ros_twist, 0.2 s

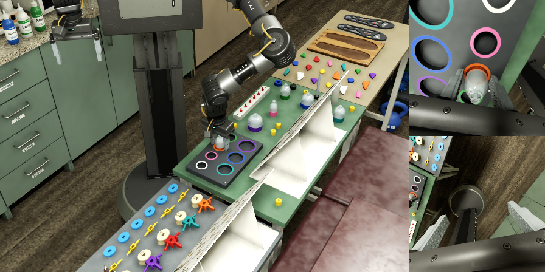R 364 -230 432, 0 0 -100, 0 -100 0, 110. L 369 204 36, -11 10 -99, -67 -74 0, 48. Base. Camera 1623 23 1125, -77 8 -64, 12 99 -2

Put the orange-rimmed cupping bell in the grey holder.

right_twist: {linear: {x: 0.000, y: 0.000, z: 0.000}, angular: {x: 0.00, y: 0.00, z: 0.00}}
right_gripper: {position: 0.110}
left_twist: {linear: {x: 0.000, y: 0.000, z: 0.012}, angular: {x: 0.00, y: 0.00, z: 0.00}}
left_gripper: {position: 0.052}
cmd_vel: {linear: {x: 0.000, y: 0.000}, angular: {z: 0.00}}
